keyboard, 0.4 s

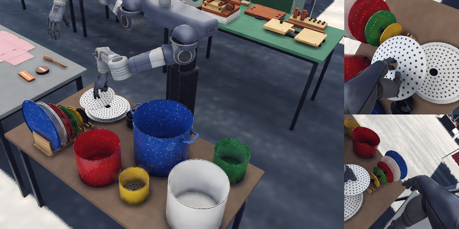R -545 824 1648, 4 99 14, -28 14 -95, 96, tips 15 -12 123, 21 106 124, 4 106 125, -13 107 122, -28 104 102. L -317 1139 1569, 43 86 25, 65 -49 58, 31, tips 23 -76 100, 23 -133 107, 4 -110 124, -10 -38 59, -21 -37 54. Base. Camera 1345, 3 64 77, 100 -5 0

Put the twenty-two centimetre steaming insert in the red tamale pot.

L> d6 r35 s48 i1 q4 x1 middle -1 -2 1
